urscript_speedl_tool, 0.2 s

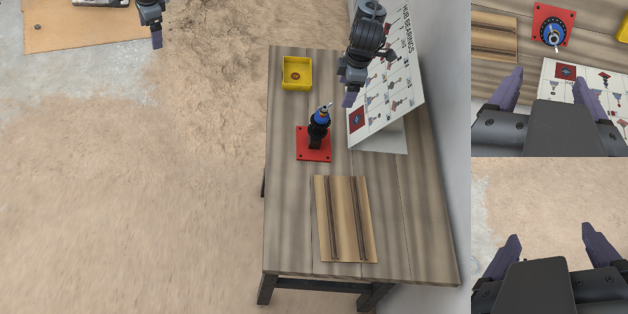R -197 1056 1097, 0 100 0, 42 0 -91, 94. L 356 1062 903, 0 100 0, 5 0 100, 77. Base. Camera 2153, 4 84 54, 100 -5 0

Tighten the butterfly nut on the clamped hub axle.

speedl(in_tool([0.000, 0.000, 0.000, 0.00, 0.00, 0.00]), a=5) # right
rq_move(0) # right
speedl(in_tool([-0.108, -0.001, -0.018, 0.00, 0.00, 0.00]), a=5) # left
rq_move(0) # left
set_base([0.000, 0.000, 0.00])
